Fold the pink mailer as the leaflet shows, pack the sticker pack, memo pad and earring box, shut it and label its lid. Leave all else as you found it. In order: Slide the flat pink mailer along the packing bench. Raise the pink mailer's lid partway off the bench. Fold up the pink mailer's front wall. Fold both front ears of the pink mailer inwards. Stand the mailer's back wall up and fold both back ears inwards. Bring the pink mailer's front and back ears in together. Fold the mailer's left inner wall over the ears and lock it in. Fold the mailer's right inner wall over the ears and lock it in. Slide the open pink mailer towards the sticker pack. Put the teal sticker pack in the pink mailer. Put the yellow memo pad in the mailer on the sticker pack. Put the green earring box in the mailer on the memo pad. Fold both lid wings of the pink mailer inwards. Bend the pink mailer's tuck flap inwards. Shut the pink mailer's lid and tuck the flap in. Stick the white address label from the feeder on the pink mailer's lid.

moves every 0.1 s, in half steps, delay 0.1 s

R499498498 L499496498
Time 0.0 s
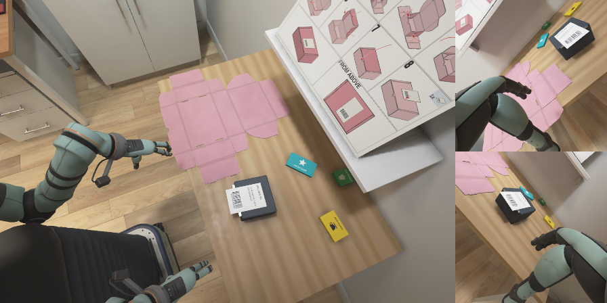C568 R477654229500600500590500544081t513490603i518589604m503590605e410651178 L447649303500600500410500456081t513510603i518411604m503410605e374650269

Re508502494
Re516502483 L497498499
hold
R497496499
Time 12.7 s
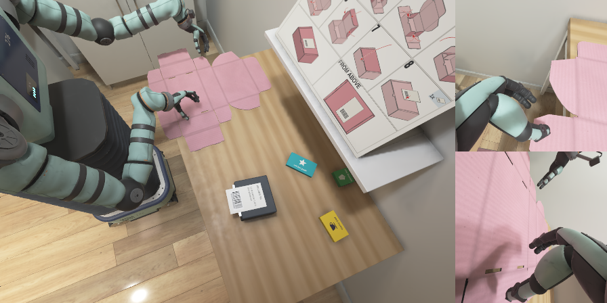C568 R464682369553584491533490594070t512498605i518581606m503580605e430655278 L474684446527568432452448429040t513487604i518435605m504434605e382648430

R450504522492458470500 L526502503465456492500
R454506520494462474500e523484498 L526502503465458492500
R463512515494470478500 L525504501470462492500
R476520509496478487500 L524510500472466493500
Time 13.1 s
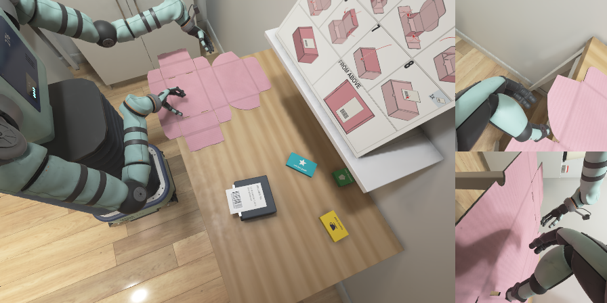C568 R454683374572569506499492600070t512498605i518581606m503581605e434652276 L481684448554546429473430434040t513487604i518435605m504434605e385648427

R487524504498488492500 L526520494480476496500
R494530501499496498500 L526528481493488499500
R497524499 L525522468
Rt502501500 L523508456
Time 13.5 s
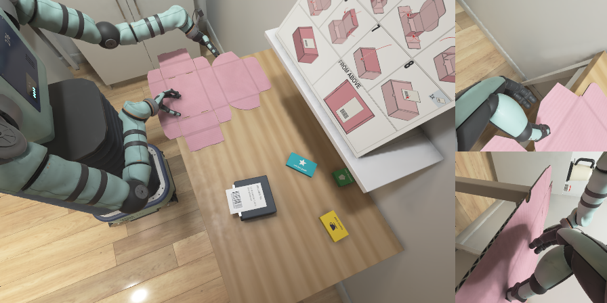C568 R450688376576564513488495599071t511497604i516580606m503581605e434652276 L488688446567534434482422441040t513487604i518435605m504434605e389647424

Rt505501500i502500500 L521494457502500499500
Rt507500500i503500500 L518478467503502496500e500500500
Ri504500500 L508462480502504495500e492502511
Rt509501501i505499500 L500444491501508493500e488506508
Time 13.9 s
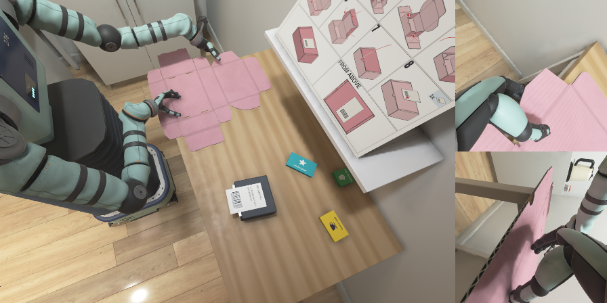C568 R450689376576564513488494599071t508498604i514581605m503581605e434652276 L492688437568534435481423439040t513487604i518434605m504434605e390647421

Rt510501501 L491430491500514487500t500504500i500497500m500497500e484510508
Rt511502501i506499500 L481418487495520480500i500496500
Rt511502501i507499501 L469414482492522479500t500505500i500495500m500495500
Rt512502501 L458418478492524479500i500497500m500496500
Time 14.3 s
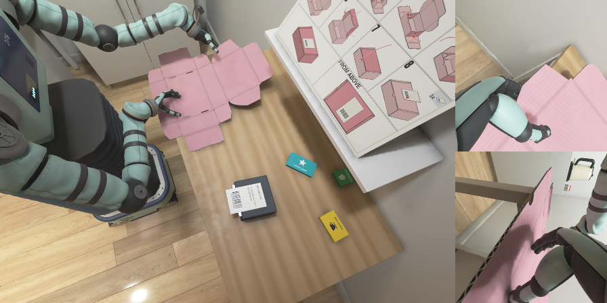C568 R450689376576564513488494599071t508497604i514581604m503581605e434653276 L490673435564527428468425443046t513489604i518430605m503432605e386649423

R501512497i508499501 L449426476495526480500t500505500i500497500m500496500
Rt513503501 L439432474498526486500i500498501m500498500
Ri509499501 L430440474500526491500t500506500i500496501m500497500
Rt514504501i510499501 L423452475501526493500t500505500i500496500m500498500
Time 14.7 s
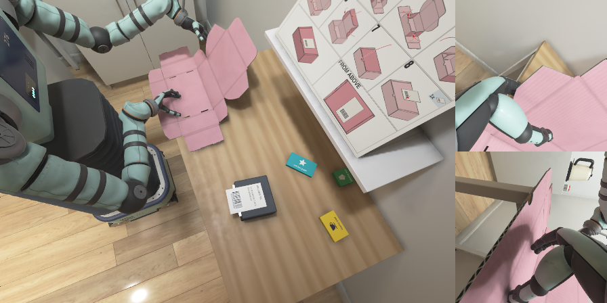C568 R450689376576563513488494599071t509497604i514580605m503581605e434653276 L479657430553517417449428452058t513494604i518424605m504423605e378653425

Rt515504501 L419464475502526495500t500506500i500495500m500497500
Ri510498500 L416474474503524496500i500497500e445510515
Rt515503500 L418486473504520500500i500499500e444510509
Rt515504500 L424500472508516503500i500502500m500503500e444510507
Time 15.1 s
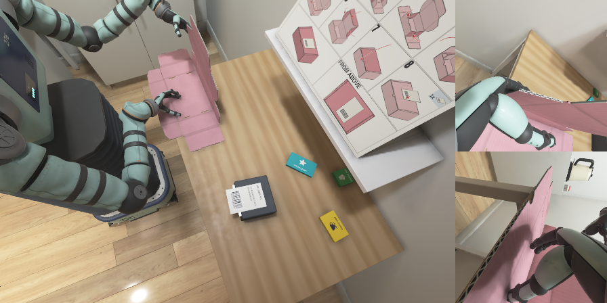C568 R450689376576563513488494599071t510498604i517581605m503581605e434652276 L460649424538517409438432461070t513500605i518418606m504417605e365656429

Rt515504500i509498501 L432512473509512505500m499504500e446510504
L442518477509510505500m499505500e451508499
Rt516504500i509497501 L459514484506508504500e466504499
Rt516504501 Lm499504500
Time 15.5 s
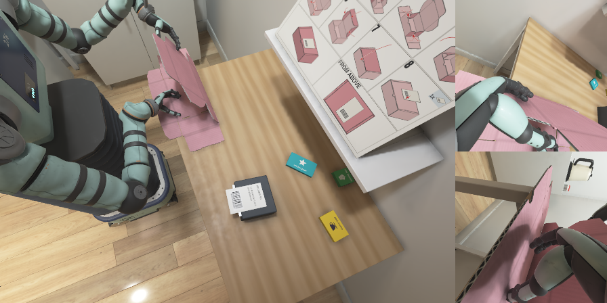C568 R451688376576563513488494599071t511498604i518581605m503581605e434652276 L445651418530525408436433462069t513501604i518421606m504418605e353658429

L497500499500502500500
hold
Rt516505500 L500498500
L516492510497498499500m500502500
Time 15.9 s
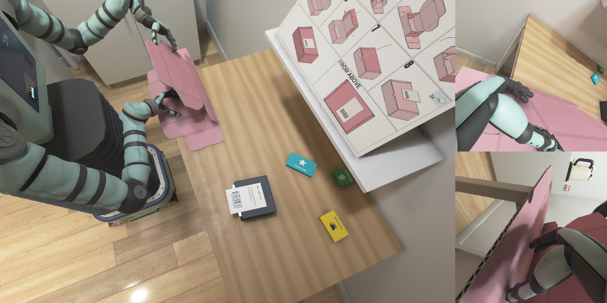C568 R451688376576563513488494599071t512497605i518581605m503581605e434652276 L443652417528526407435434462068t512501604i518421606m503421605e351658429

Rt517505500 L545484529492492497500
L565482547488488497500
Rt517505500 L572488552488486499500e562484508
Ri508497501 L566496555493484499500t500499500m500501500e559484503
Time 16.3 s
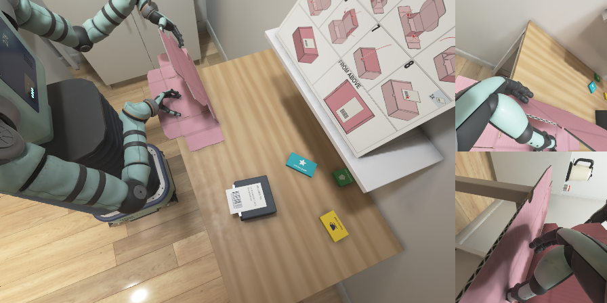C568 R451688376576563513488494599071t512497604i518581605m503581605e434652276 L451650423532520408436432463067t512501604i518421606m503422605e358656431

L558502561496482500500t500493501i500504500m500503500e549482505
R499506498t517506500 L539504572498486501500t501484501i500509501m500505500e536478516
R500492500498500505500 L512504585500492500500t501476499i500514500m500508499e520476528
R510482506496498515500i506496500 L482506573509498496500e494488525
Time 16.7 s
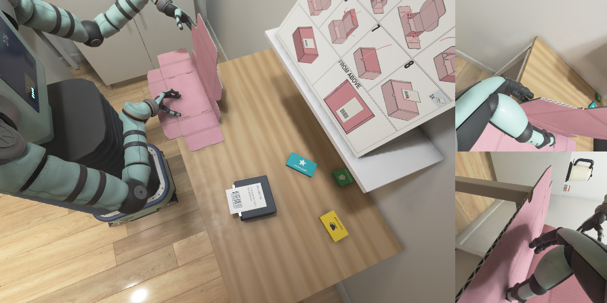C568 R451688376576563513488494599071t513498604i519581606m503581605e434652276 L464650437541516410440431460059t513495605i518424606m503424605e369652433

R524480513493496532500 L450512539522502490500t502474493i500519497m500513498e463508507
R536482520490494545500i498500499 L427520506533506486500t502474490i500522494m500518497e437528484
R543484524489494552500t498502500i494503499 L413526480541510483500t499509501i500501500m500502501e421540465
R544486523489494556500t489497500i493503499 L408532464542514482500t498515504i500494502m500498502e413542448
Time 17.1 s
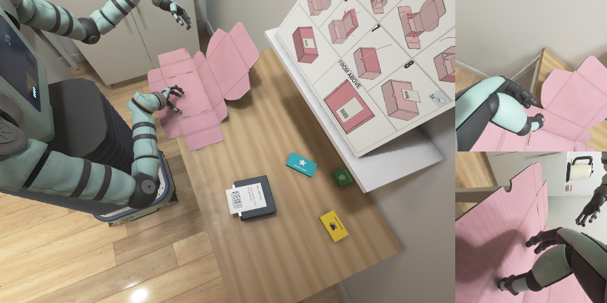C568 R455685379561579511486497599065t528502604i525577606m503581605e444645279 L455654447542526413435441451011t515466600i518446604m503438603e362653435

R547488524489494556500t487496500i495502500 L404532462544514481500t498521505i500488503m500495502e412538438
R542490522492494548500t489496500 L406532461543514479500e415532430
R533498518494496538500t494498500 L412532460543514479500e423526422
R520506510496498524500 L425528454546514480500
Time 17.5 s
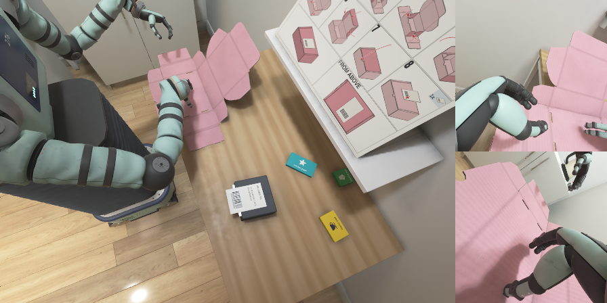C568 R464684385525597506482498598069t516499605i518581605m503581605e457627288 L434662440540549422424470443032t513482604i518438605m503437605e342662421

R508516503499498512500 L440526449546516480500e432508424
R499522498 L454522446548516479500e428496443
R496526497 L471516443548516479500e427488459
R496520497 L482514440548516479500e430482469
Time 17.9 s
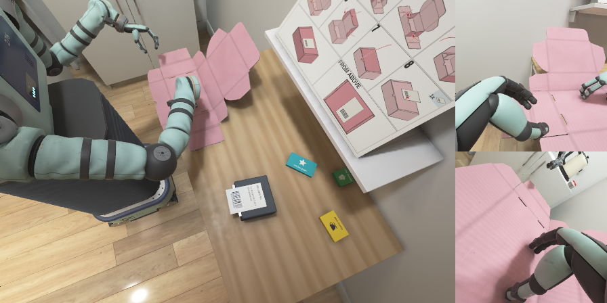C568 R467688386513599505480498598070t513498605i518581605m503581605e458626292 L421669430541568440416504446034t512484604i518437605m503437605e325664404

L487516440548514479500e431478476
L490518438549514477500e430472485
L489518436549516477500e438472481
Rt503502500 L487518435548516479500e449474467
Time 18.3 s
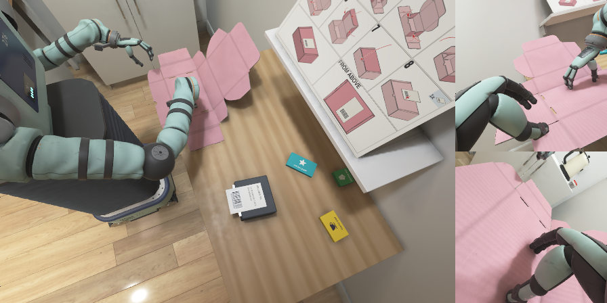C568 R466688387513599504481498598072t511497604i517581605m503581605e458626293 L417673417548579463414536464034t512484604i518437605m503437605e310659398

Ri501500500 L487518435548514479500e456474468
Rt503503501 L489520436545514478500e460476486
Ri501499500 L494526441540512481500e469482506
L503534452529510486500e486492518
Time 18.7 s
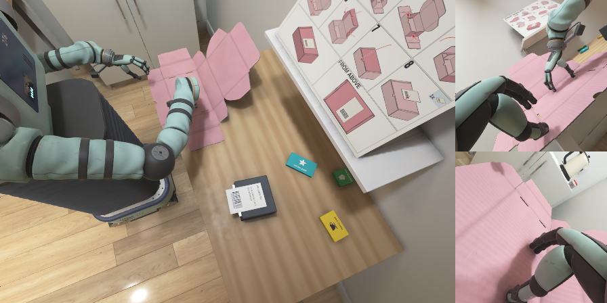C568 R466688386513599504481498598072t511497604i517581605m503581605e458626293 L414678403559580487419558490034t512484604i518437605m503437605e300653392

Rt504503501 L512542461518506491500e507504519
Rt504504501i502499501 L521544470510504497500e520512515
L529540477
R500518496t504504501 L535528490500500500500
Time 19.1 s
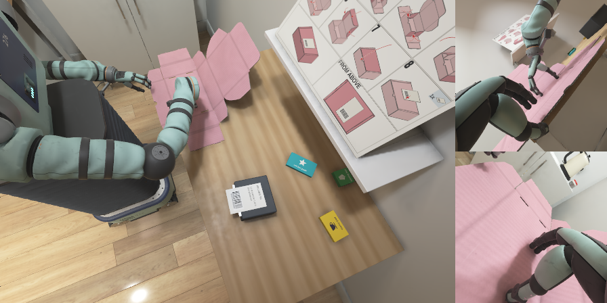C568 R466688387514599504481499598072t512497604i518581605m503581605e458626293 L416687394564577497424564504034t512484604i518437605m503437605e300653395

Ri501498500 L539508503
Rt504504501 L533484509
L521464508
L516452506
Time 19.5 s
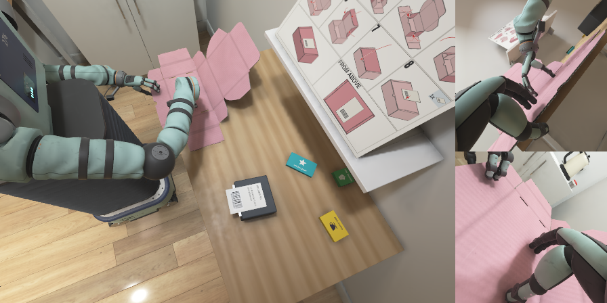C568 R466688387513599504481499598072t512497604i518581605m503581605e458626293 L424689394564576497424564504034t512484604i518437605m503437605e307658393

Rt504506501 L516448506
Ri501498501 L524450508t499496500e523510482
L532456511t499493500e531516501
Rt505506501 L539462517t499491500e539518512
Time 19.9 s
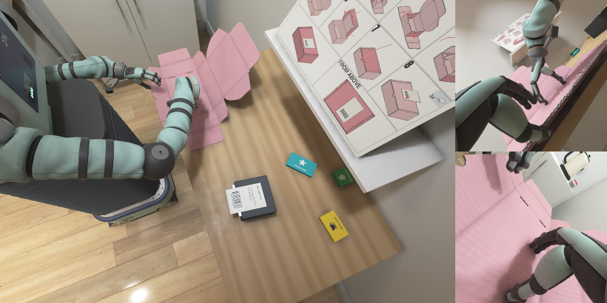C568 R466688387514599504481499598072t512497604i518581605m503581605e458626293 L428679395564577497423564504040t514490605i518437605m503437605e311659387

L546472518t498489500e546518522
L551480518t498488499e550518529
Rt505506500i501497500 L552492520t498489499e549518537
L552502520t499490499e547514542
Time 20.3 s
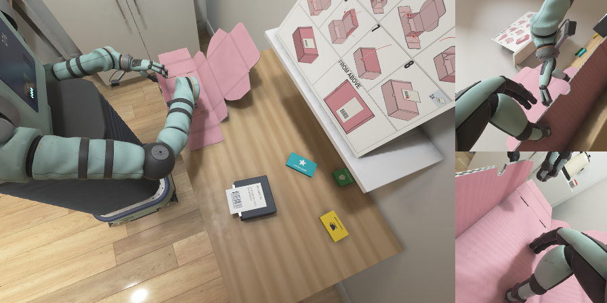C568 R466688387514599504481499598071t512497605i518581605m503581605e458626293 L437673399564577497423564504037t513487605i518437605m503437605e320663391

L549510519t499492499e541508545
Ri501496501 L537510513e531504536
L519506507e515502517
hold
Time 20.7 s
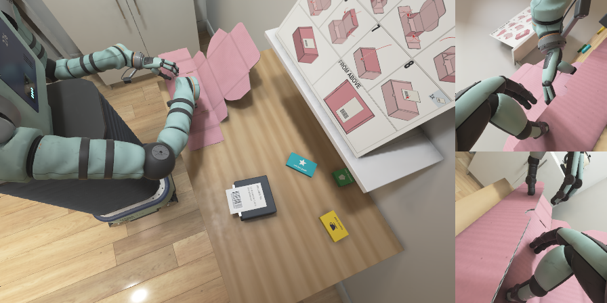C568 R467688386514599504480499598072t512497604i518582605m503581605e458626293 L446675402564577497423564504033t513482605i518437605m503437605e329665399

Rt505506501i501495501
Lt499497499
Rt505507501 L489492496t499498499
Rt505507502i501494501 L463480487t499499499e461490507
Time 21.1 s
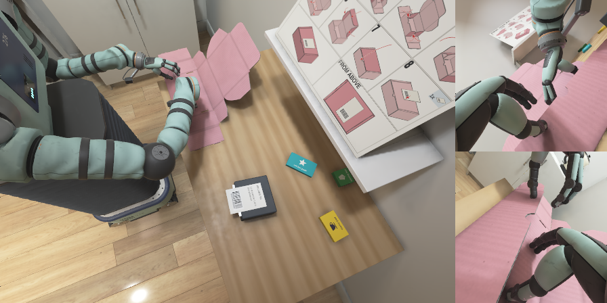C568 R467688387514599504480499598072t512497604i518582605m503581605e458626293 L446675402564577497423564504030t513480604i518437605m503437605e329665400

R498496496 L443476478t499501500e441484506
R498456496 L437480475t498502500
R496420495503504501500i500497500 L440478476t500501501i500501500
R491412486504508500500t498497499i499503499 L447472481500500500500t501497500i500504499m500501500
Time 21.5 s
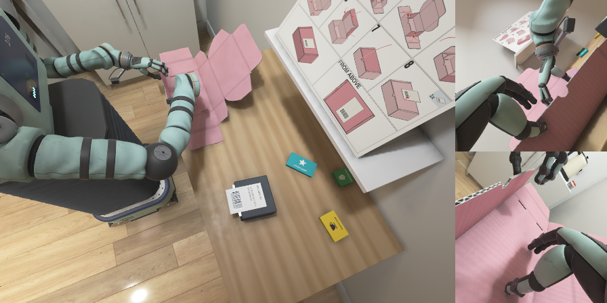C568 R467682386513599504481498598063t517503606i519576606m503581605e459624292 L434671398564577497423564504031t512480604i518437605m503437605e318662398

R487426477507516501500t496500499i499498499m500494500 L453476509495492507500t502492499i500507499m500503500
R484448468510526502500t496505499i499492500m500488501 L459492553484478519500t501502500i500501500m500502500e479490492
R482470458514536502500t497509499i500488500m500488500 L461506581481468525500e487494511
R477490447519544502500t499510500i500488500m500488500 L464510586482466527500e498498510
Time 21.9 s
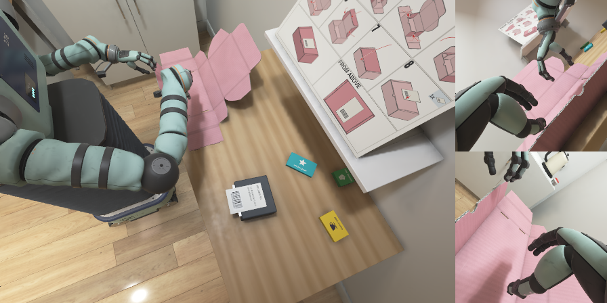C568 R464668381514599508497492600055t513505605i518572605m503573606e462618283 L424668405557582498418557491025t513478604i518441605m503439605e310659395

R472500442521548503500t500510500i500490500 L469508575484470523500
R471502439521550503500t500503500i500495500m500495500 L479504552488478517500
R472506436521552503500t500503500i500497500m500495500 L486502531494486510500
R472506438521552503500t500503500m500497500 L493500512
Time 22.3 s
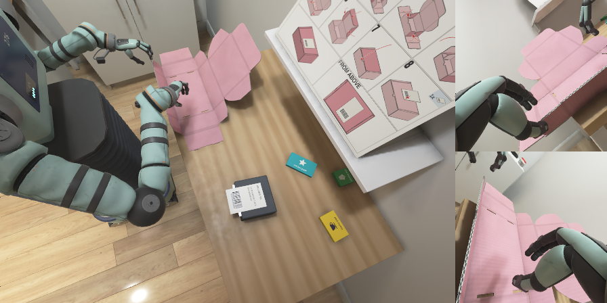C568 R458668368516597519533477591036t513514605i518561605m504564605e453631267 L418670419544590498414542469030t513482604i518440605m503439605e310659397

R471506439521552503500t500503499i500497499m500499499
R471506439521552503500t501511498i500493499m500497499
R471508439519552502500t500501500i500501500m500499500
R471508439519554502500i500502501m500500501
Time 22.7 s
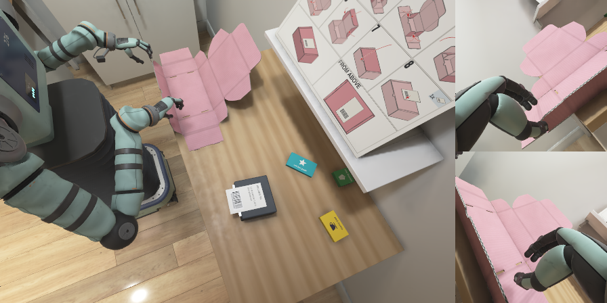C568 R453669355522594527566465566026t513521604i518557605m504560605e433646254 L418670420544590498415541468030t513482604i518440605m503439605e310659396

R473506444519550502500e393542476 L498498501
R476506454516540501500i500501500
R483504468509528500500
R491502486 L500498500
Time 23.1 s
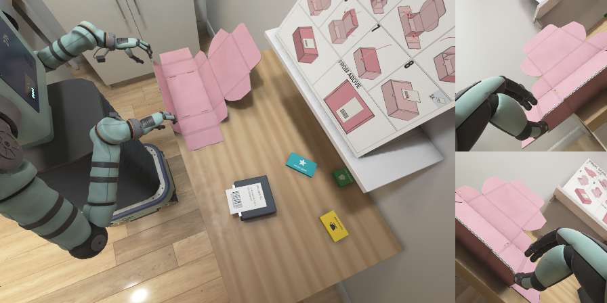C568 R448670343531590531584459536030t513518605i518560606m504561606e410655249 L418670420544590498415541468030t513482604i518440605m503439605e310659397

R498502496500502500500
hold
hold
R503520507501502497500 L508518507501500497500
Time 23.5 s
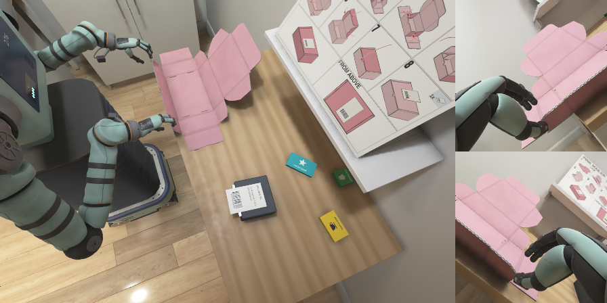C568 R448670342531590531585459533030t513518605i518560605m504561606e406656248 L418670420544590498415541468030t513482604i518440605m503439605e310659397

R511540513t500503500i500497500m500497500 L518536514500502496500t500498500i500503500m500502500
R512538512500502496500t500506500i500495500m500494500 L519538513500502496500t500496500i500505500m500504500
R509530509500502496500e505502506 L517534512m500504500
R507522505t500505500i500495500m500494500 L511524508501500497500t500497500i500505500m500504500
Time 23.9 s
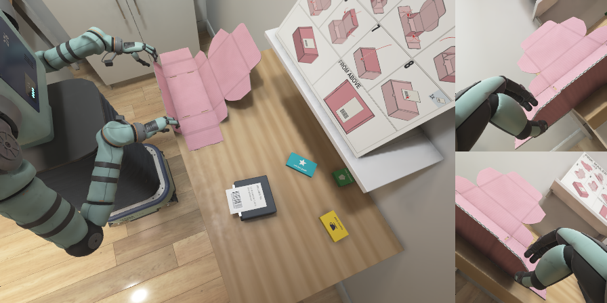C568 R450678345534589530584457531024t513521605i518557605m504557606e406657250 L422678422546589498415543469025t513480604i518443605m503441605e311660399

R505512502t500504500i500495500m500494500 L505512502t500497500i500505500m500504500
Rt500504500i500495500m500494500 Lt500497500i500505500m500504500
Rt500505500i500495500m500494500 L499498498t500497500i500505500m500504500
Rt500505500i500495500m500494500 Lt500497500i500505500m500504500
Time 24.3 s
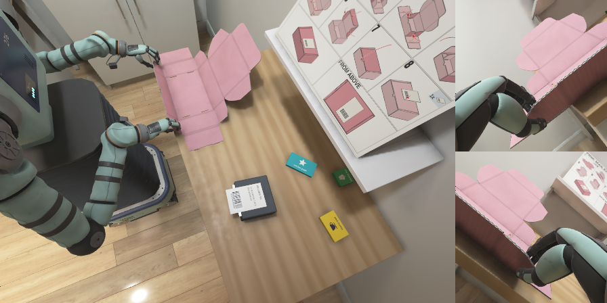C568 R451681345535589530584456531012t513526605i518551605m504550606e407657251 L423680423547588498416544469017t513476604i518448605m504446605e312660400

Rt500505500i500495500m500494500 Lt500497500i500505500m500505500
Rt500505500i500494500m500494500 Lt499497500i500506500m500505500
R502496499500496500500t500505500i500494500m500496499 L499496498501504502500t499496500i500506500m500505500
R512492497489476505500t500502500i500496500m500498499 L511492490505524511500m500505500
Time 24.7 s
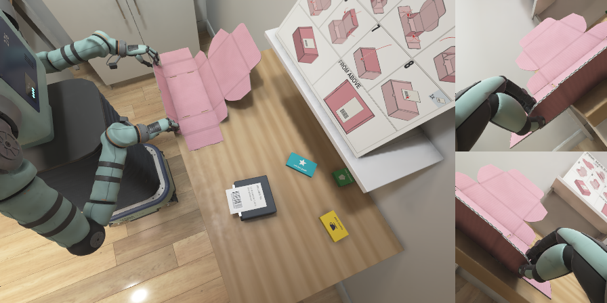C568 R451681345535589531584456531002t513531605i518546606m503544606e407657251 L423681423547588498416544469008t513473604i518454606m504452605e312660400

R520488495477454509500t501511496i499494497m500496497e603438464 L524486482512546521500t500496500m500505500
R526486494474446510500t502521490i499488493m500493496e625412464 L531486481515556526500t500496500m500505500
R529486495473444513500t503527486i499484491m501492496 L533486480513556527500t501491497i499508497m500502498
R523490498476442514500 L530488475509558524500t503482493i499514494m500503497e581460619
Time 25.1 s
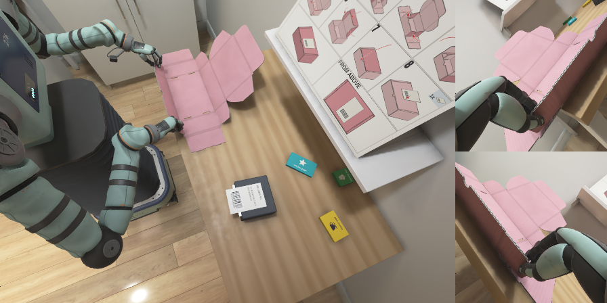C568 R455679344520595525570469564000t514533604i518544605m503542605e425646244 L428679419531595493405531504002t512471605i518457606m504457605e319657422

R517492498478440515500i498483491m501492496 L529492468505560524500t504474488i498519491m500505496e590458599
R516492501481440516500 L527494465505558524500
R515494504481440516500t502526487i500483492 L527498463504558522500i501518491m501505498
R512496506484440512500 L524502457504560518500t506475488
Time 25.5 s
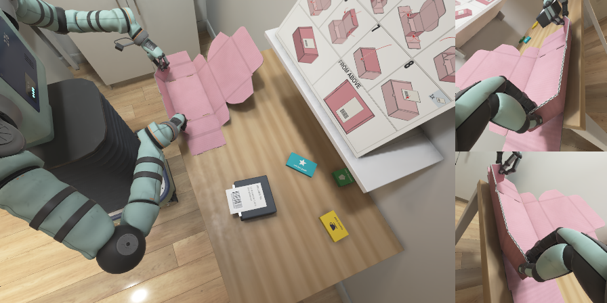C568 R459678344501599513537487592000t515532604i518544605m505541604e448622244 L434677413509599491412512546000t510469604i517460605m503458603e338648444

R505498506488438508500m499495498 L519504451505562511500i498515492e590482512
R500496504491438504500e545430556 L514502447503562507500m500508496e585490497
R495496503492438502500t499527486i499481490m500498499 L512498446503564507500e586490490
R487496502491436504500 L507496441502562508500t509476489i498512494m500511494
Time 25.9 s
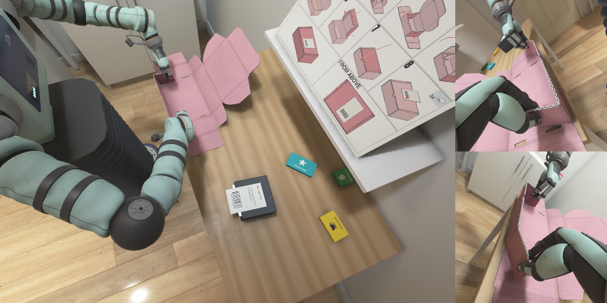C568 R461678345493600502492497600000t517533604i517545606m503537603e461602255 L438678403496600494443503582000t508468603i518463604m504455605e358642449

R481496502491436509500t497526487m500501501 L506496437499562512500
R477498502493436512500 L505498436497562512500t511476489i498510495m499512493
R477498502494438514500 L502496439495560513500
R475498508494438514500t497525487m500497498 L498496450494560514500t511476489i498512494m497512493
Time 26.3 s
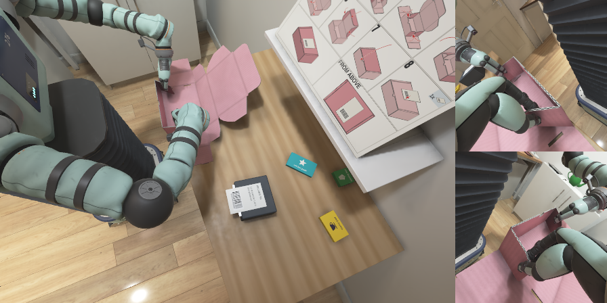C568 R457678345488599492446500584000t516534604i517545605m503540605e463604264 L439678390485599498487500599000t509468603i518462604m508456605e377639445

R471500514494438516500 L494498461492560515500
R471500518496440520500i498482491m501494496 L491498467490558516500
R471500518496442520500 L490498469487554515500t511475488m502509495
R471500514500446518500i498484492m502490495 L488500475487548511500m503506496
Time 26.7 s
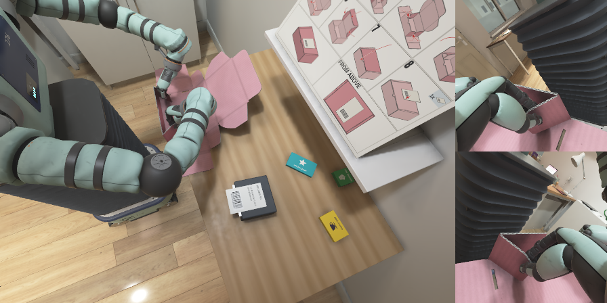C568 R451678348481596482414493551000t513534604i518543605m503544606e465609279 L437678381473596501532508594000t510469604i518461604m501458604e394634436

R470500508502450517500 L485500478488544508500
R471500505502452514500 L483500479488544508500m500509494
R473500504502456514500 L483500479488540508500
R482500504500472509500e489520536 L490498485492524506500t506475488i497516492
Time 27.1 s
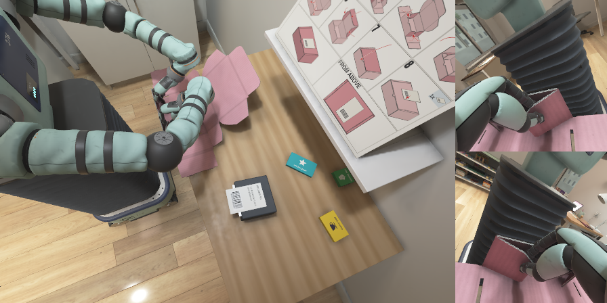C568 R446679349477594476403481515000t513534604i519543605m507545606e464613293 L435679377467594503561519577000t515469604i518459605m506459603e402631427

Re492514515
Lt500475488
L497496495
R496498502501504497500 L498496496502494499500
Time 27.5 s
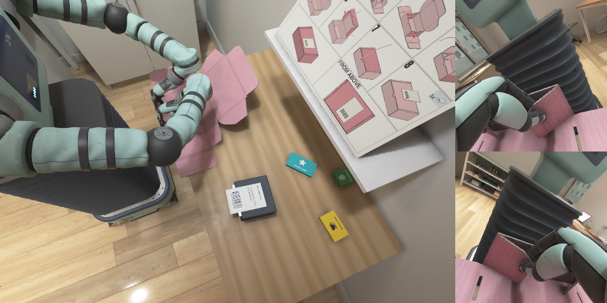C568 R445679349477594473403478507000t514534604i519544605m507544606e462615297 L434679376465594503567522571000t518470604i518460605m506460603e405630424

R508496498500526491500 L505496506506472495500
R520496495497550484500t499524488m498489494 L510494517511450490500e460522537
R527496492497560479500 L514494524515440489500
R528496489497560479500t500518492i498488494m497490494 L513494527516438488500t499481492i498511495m498505497
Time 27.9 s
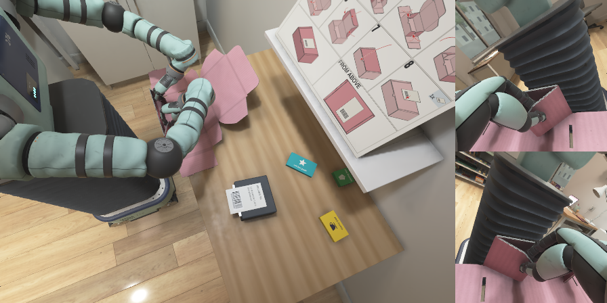C568 R448679349479595478406486531000t513534604i519543605m508545606e463614290 L436678379470595501548514587000t517469604i518460605m506460603e400633429

R524496486499558480500t500506498i499496499m498496498 L509494529514440487500t500493498i499504498m499502499
R521494483502556481500t501500500i500501500m499500500 L505494529510444484500t500501500i501500500m501499500
R518494478505554482500t500499500i498502500m500501500e494480423 L498496528509446482500t500502500i501499500m501498500
R515494475507552483500t500499500i499503500m501502500 L495494527507448483500t500502500m501497501
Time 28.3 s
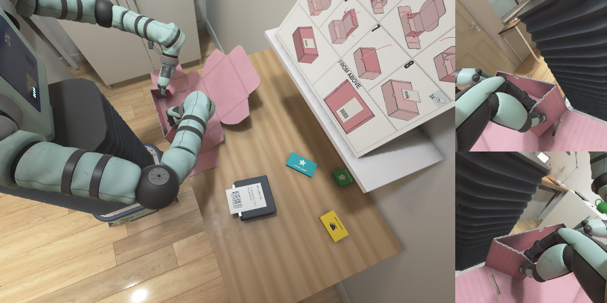C568 R454678346486598487428499569000t513532604i520544605m507546607e464611273 L438678385481598499505502600000t517471604i518458605m506459603e388636439

R509484478508546485500t500498500i500503500m501502500 L493482523504454485500t500502500i500498501m501497501
R505468482507538488500t500495500i500507500m500507500 L491468518505462487500t498505500i500492500m501493501e450506522
R499452485505528491500t500489500i501512500m499511499 L488452512504472489500t497510500i501484500m500488501
R495442489504518494500t500484500i499516500m498514499 L487442506500482491500t496514500i500483500m499485501
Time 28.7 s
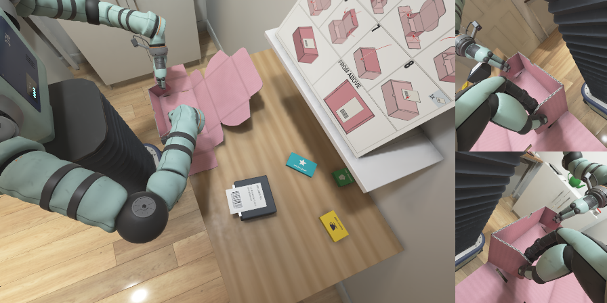C568 R456673341493600496454501589008t513529604i520549605m508550607e461605258 L437673390492600499473499596008t517475604i518454606m507454604e374639446

R495460494503510496500t500486500i498515500m498513499 L490460503500490496500t497513500i499485500m498487501
R496482497m498509499 L496484500t498507500i499489500m497488501
Rm497505500 L498494501t499502500
R500498500500500500500m498502500
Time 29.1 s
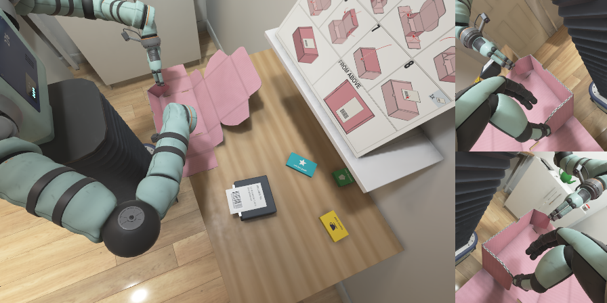C568 R456666340496600498460501592038t513514604i518565605m505564605e460599253 L436666390496600499466500594038t513488605i518436606m505438605e371636450

Rt500499500 Lm499498500
hold
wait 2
R497496499
R495494498
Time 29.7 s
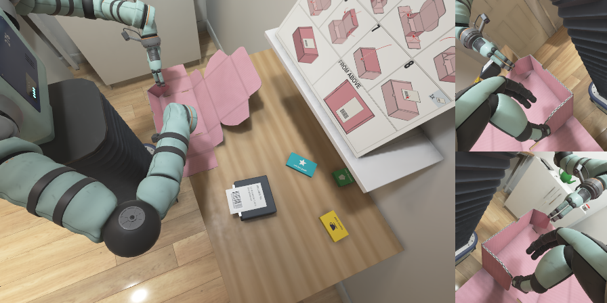C568 R456666340496600498460501592040t513513604i518566605m504566605e460599253 L436666391495600499466500594040t513487605i518434606m504435605e371636450

hold
hold
hold
R530508497485484501500t500501500i500499500m500499500 L526510527491520500500t500499500i500501500m500501500
R561518493471466500500 L555522554479540499500
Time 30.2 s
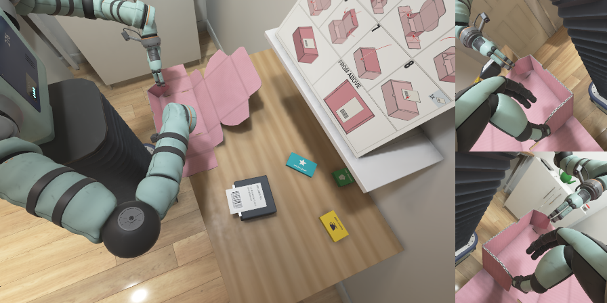C568 R455666340496600498460501592040t513513604i518566605m504566605e460599253 L436666391495600499466500594040t513487605i518434606m504435605e371636450

R573520494474462501500 L563524563476546492500e550500474
R572520492483462502500i500499500 L563524563476544483500
R567516488500462500500 L558524561481544469500
R566516484518464496500 L555522560486542458500
